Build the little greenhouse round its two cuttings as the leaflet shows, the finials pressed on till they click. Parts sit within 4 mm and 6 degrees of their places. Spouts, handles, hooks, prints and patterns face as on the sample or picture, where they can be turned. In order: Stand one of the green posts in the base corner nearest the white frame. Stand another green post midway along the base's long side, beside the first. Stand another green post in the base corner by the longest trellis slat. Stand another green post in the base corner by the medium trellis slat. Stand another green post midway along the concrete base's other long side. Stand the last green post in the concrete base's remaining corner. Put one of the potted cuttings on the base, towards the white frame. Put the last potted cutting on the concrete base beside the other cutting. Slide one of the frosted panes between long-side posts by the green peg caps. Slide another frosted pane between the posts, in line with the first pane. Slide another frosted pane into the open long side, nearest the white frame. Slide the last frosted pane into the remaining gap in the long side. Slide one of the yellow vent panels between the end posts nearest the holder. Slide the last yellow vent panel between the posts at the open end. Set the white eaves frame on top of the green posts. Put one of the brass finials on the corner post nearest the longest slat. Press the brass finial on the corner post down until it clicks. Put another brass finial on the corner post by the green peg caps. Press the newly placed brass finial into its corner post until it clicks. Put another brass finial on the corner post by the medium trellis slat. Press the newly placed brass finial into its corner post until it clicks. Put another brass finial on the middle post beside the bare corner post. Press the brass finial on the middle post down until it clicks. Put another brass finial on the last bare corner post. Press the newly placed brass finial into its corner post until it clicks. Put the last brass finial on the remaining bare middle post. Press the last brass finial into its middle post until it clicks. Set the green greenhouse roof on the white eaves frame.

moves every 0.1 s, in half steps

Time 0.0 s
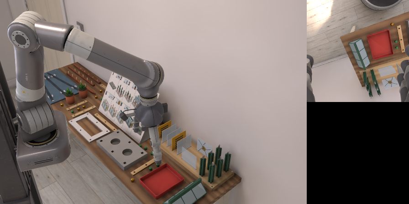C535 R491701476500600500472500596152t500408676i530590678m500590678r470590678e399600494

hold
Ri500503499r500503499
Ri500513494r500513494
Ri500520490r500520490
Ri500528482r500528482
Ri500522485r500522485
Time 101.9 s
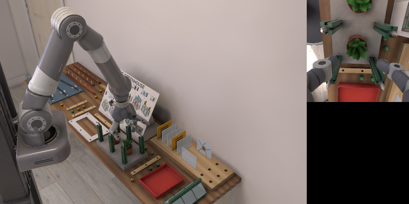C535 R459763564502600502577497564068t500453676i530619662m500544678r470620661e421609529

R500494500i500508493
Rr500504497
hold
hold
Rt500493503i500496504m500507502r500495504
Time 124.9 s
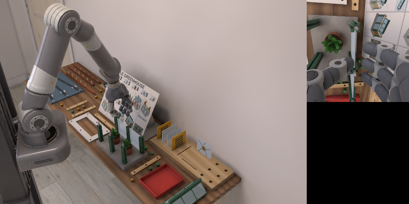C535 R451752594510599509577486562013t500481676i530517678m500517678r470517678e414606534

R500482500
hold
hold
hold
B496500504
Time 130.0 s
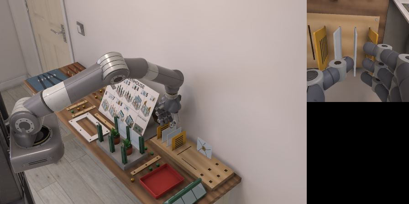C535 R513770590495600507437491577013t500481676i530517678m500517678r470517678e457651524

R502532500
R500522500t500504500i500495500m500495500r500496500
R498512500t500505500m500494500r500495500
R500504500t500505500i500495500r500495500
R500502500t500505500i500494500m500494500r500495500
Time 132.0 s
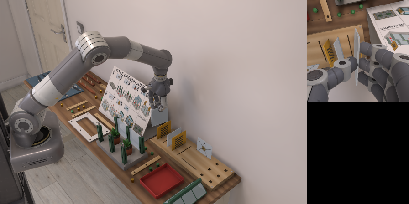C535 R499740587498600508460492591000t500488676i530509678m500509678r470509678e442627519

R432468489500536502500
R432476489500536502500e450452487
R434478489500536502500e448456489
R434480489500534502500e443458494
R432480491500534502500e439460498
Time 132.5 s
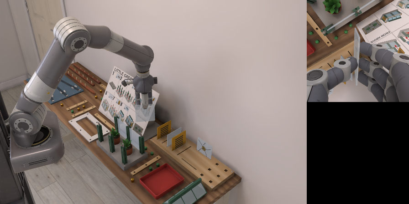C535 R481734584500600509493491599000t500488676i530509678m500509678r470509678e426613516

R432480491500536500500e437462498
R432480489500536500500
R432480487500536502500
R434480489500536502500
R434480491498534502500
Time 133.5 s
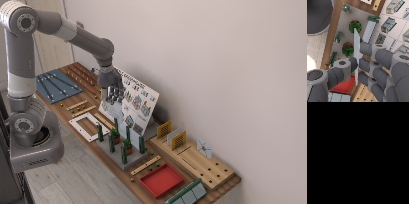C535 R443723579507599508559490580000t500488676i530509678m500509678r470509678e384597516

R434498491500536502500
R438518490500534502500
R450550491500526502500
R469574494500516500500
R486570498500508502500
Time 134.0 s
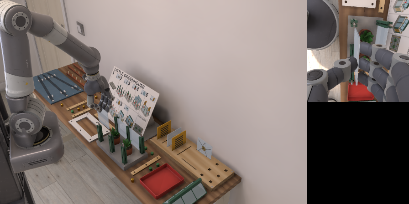C535 R430735577508600506577490563000t500488676i530509678m500509678r470509678e379597516

R496548501
R498522500500500500500
hold
hold
hold
hold
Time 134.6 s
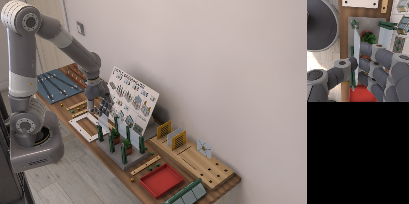C535 R430739577507600506577491563000t500488676i530509678m500509678r470509678e386598518

hold
R502502500
R502508500
R502510500
R502510500
R500510500
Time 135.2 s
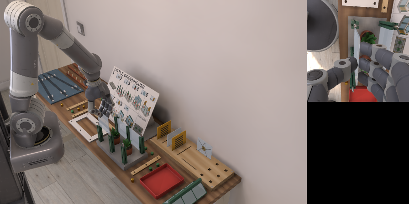C535 R430741577507600506577491563000t500488676i530509678m500509678r470509678e389598518

R500512500
R502510500
R500506500
hold
hold
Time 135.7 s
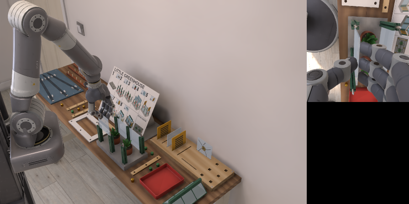C535 R430743577507600506577491563000t500488676i530509678m500509678r470509678e391599519

hold
R502524500
R502548500
R500562500
R500566500
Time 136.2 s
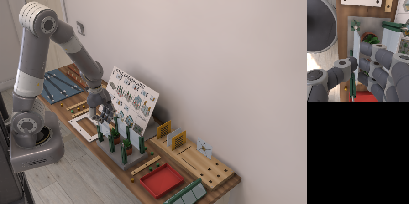C535 R430752577507600506577491563000t500488676i530509678m500509678r470509678e400602523

R498568500
R500564500
R500554498
R498540498
R498520498
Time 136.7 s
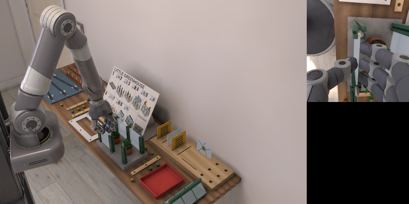C535 R430767577507600506577491563000t500488676i530509678m500509678r470509678e411609535

Re506504503
hold
hold
R500504500t500510495i500494498m500493497r500495498
Rt500503498i500498499m500498499r500498499
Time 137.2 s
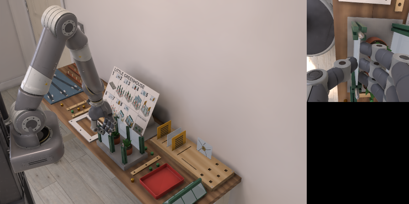C535 R430769577507600506577491563000t500488675i530509678m500509678r470509678e412609536

Rt500499500i500501500m500501500r500501500
R502498500t500498500i500502500m500502500r500502500
R500474500t500497500i500504500m500503500r500504500
R504446499t500496500i500504500m500504500r500504500
R518428500500492500500t500494500i500506500m500506500r500506500e462470443
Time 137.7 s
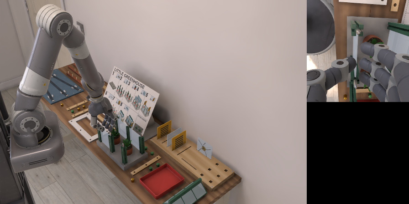C535 R431761577508600506577490563005t500484675i530513678m500513678r470514678e409606530

R533424502500484500500t500495500e463474447
R549444503498474500500e490488457
R567472505498466502500e527506472
R575496506500464502500e550520483
R577508506500464500500e561526486
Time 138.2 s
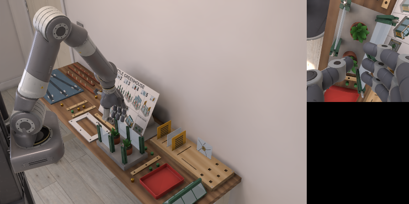C535 R447751578505600507556491582014t500480675i530517678m500517678r470517678e410605520

R573512504500462500500
R573514504500462500500
R575514504500464498500
R575514504500464498500
R573514504500462500500
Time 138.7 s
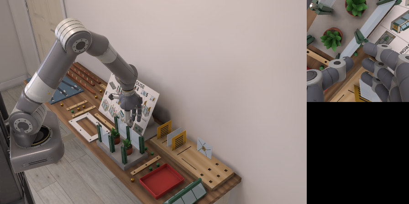C535 R466755579502600508527491596014t500480675i530517678m500517678r470518678e427614516

R573514504500462500500
R573512504502464498500
R573512506502464498500
R573514506500462500500
R573514506500462500500
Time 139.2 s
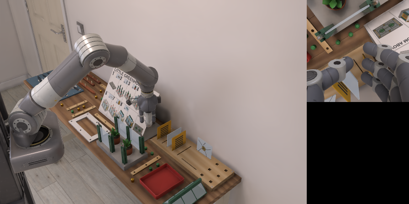C535 R486759580499600509491491599014t500480675i530517678m500517678r470518678e442627512

R573514504500464498500
R573514504500464498500
R573514506500462498500
R573514506500462498500
R573514506500464500500
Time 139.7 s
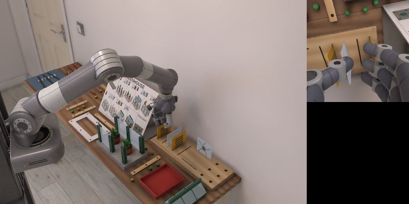C535 R507763581496600508456491589014t500480675i530517678m500517678r470518678e454642513

R571514504500464500500
R557520502502472498500
R535528503502482498500
R514522502500492498500
R504510499
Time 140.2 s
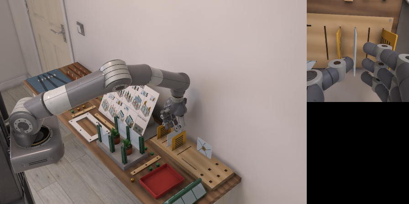C535 R520768582494600507437491577014t500480675i530517678m500517678r470518678e460655516

hold
hold
R502514500
R502530500500498500500
R502530500e509522495
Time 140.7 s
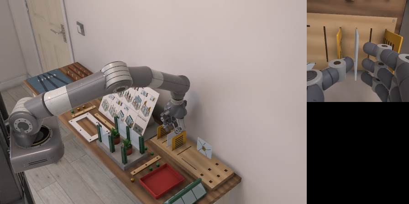C535 R520773582494600507437491577014t500480675i530517678m500517678r470518678e461657517

R502522500t500503500i500496500m500495500r500496500
R500512498t500504500i500495500r500495500
R500506500i500495500m500495500
Rt500504500i500495500m500494500r500495500
Rt500504500i500495500m500495500r500495500
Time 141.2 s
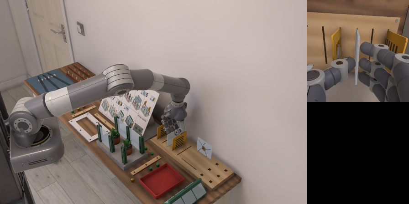C535 R520775582494600507437491577003t500484675i530511678m500511678r470512678e462659516

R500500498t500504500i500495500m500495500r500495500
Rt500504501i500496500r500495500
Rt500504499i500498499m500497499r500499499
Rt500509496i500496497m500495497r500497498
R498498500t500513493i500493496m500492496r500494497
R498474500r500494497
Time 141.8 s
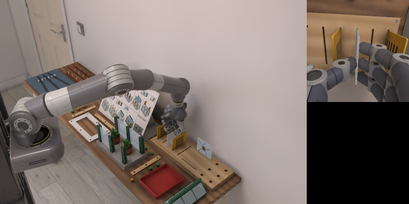C535 R520775582494600507437491577000t500487676i530509678m500509678r470509678e462659516

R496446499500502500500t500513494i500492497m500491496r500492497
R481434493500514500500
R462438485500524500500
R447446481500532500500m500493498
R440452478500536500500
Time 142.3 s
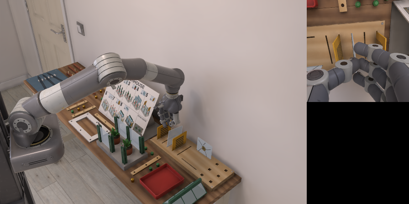C535 R513760579496600508450491586000t500492673i530501675m500508678r470502675e455643511

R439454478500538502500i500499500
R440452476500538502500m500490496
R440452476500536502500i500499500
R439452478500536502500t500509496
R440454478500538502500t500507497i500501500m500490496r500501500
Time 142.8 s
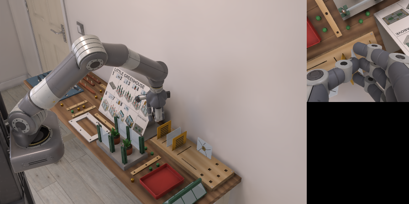C535 R496747573500600509484491598000t500492673i530500675m500510679r470501675e439624506

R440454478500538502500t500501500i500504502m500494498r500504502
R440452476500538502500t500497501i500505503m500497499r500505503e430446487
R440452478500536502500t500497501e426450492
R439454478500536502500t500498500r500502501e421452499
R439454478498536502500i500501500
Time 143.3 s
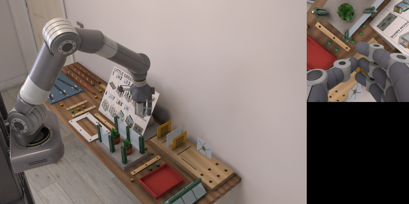C535 R481735567502600510517490598000t500489675i530505678m500509679r470506678e418608504

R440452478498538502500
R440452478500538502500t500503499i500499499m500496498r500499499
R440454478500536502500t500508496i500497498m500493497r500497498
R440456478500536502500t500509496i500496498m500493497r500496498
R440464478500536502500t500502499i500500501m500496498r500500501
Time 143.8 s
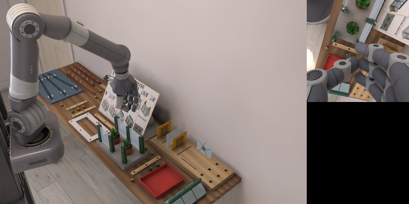C535 R462721560506600508554490584000t500490674i530503676m500509678r470504676e389598510

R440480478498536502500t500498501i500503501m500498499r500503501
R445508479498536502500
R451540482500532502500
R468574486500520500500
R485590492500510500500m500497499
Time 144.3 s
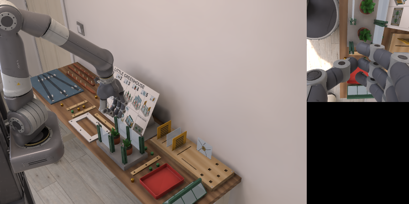C535 R448727555508600506576491564000t500488675i530506677m500509678r470507677e375597515

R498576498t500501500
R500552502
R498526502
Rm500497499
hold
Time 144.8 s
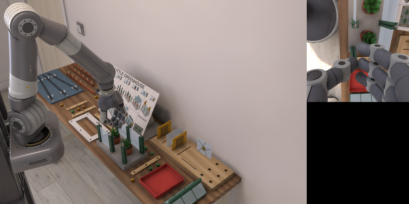C535 R448740555507600506577491563000t500488675i530506677m500509679r470507677e390598510

Rt500502500m500496499
R502498500500498500500
R515494506500490500500t500499500i500503501m500500499r500502501
R530492512500480500500t500495501i500508501m500505499r500507501
R547504516500472500500t500492501i500511501m500508499r500510501e567516475
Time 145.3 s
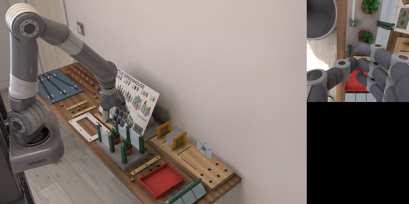C535 R451738557507600506572491569000t500487675i530508678m500510678r470509678e393599509

R557518521500466500500m500508500e591526470
R561524522500462500500r500506500
R560524524500462500500
R558522524500464500500r500501500
R558522522500464498500
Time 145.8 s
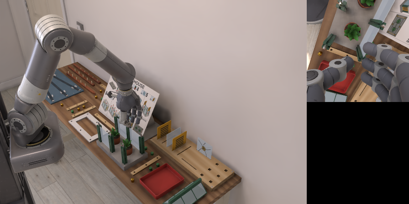C535 R467744563503600508544491589013t500481676i530517678m500517678r470517678e417608503

R559524520500464498500
R558524522502464498500
R558524524502462500500
R560522522500462500500
R560522522500464498500
